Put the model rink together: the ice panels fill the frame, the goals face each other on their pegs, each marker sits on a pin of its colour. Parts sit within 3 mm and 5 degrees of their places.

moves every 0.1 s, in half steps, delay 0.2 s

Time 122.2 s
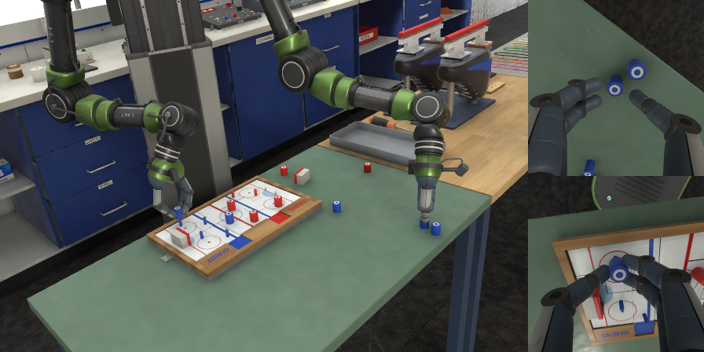C527 R431655518504600504574494567010t500486645i512515647m488513647e363590563 L582660498502600506470506405030t500524645i512476647m488476647e519586564

hold
L497500501
R498502499501500496500 L497502501
R499504497504500495500 L497506501501500498500
R499506497504500495500 L497508501
R499508497 L497510501
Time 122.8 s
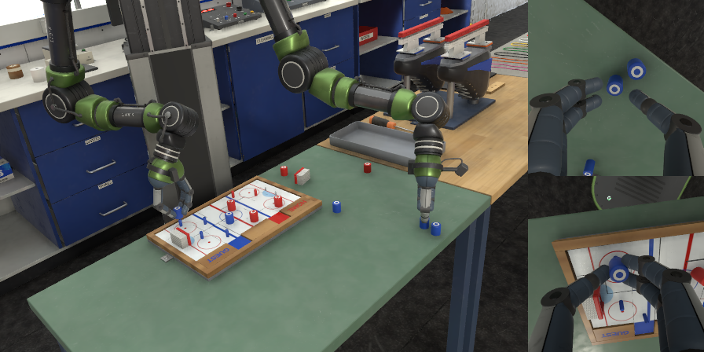C527 R431655517505600504574494567010t500486645i512515647m488513647e363590563 L582660498502600506470506405030t500524645i512476647m488476647e519586564

R500510500 L497512501
R499510502 L497512501
R499510502t500511496i500488495 L497512501
R497512501 L497512501
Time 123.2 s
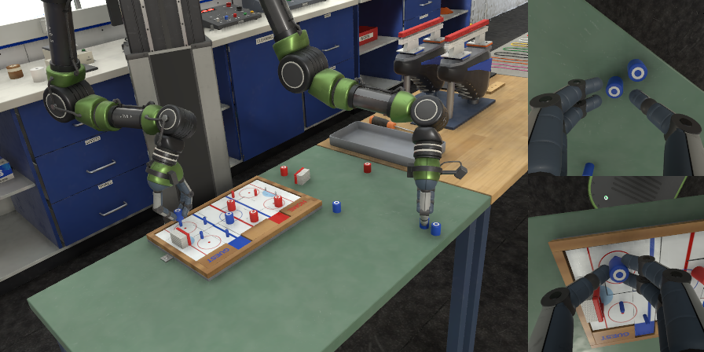C527 R431657517507600506573491567010t500486645i512515647m488513647e363590564 L581662498502600506470506405030t500524645i512476647m488476647e519586563

R497514501 L499510502
R497514501 L500508500
R499514502 L500506500
R499512502 L497504501
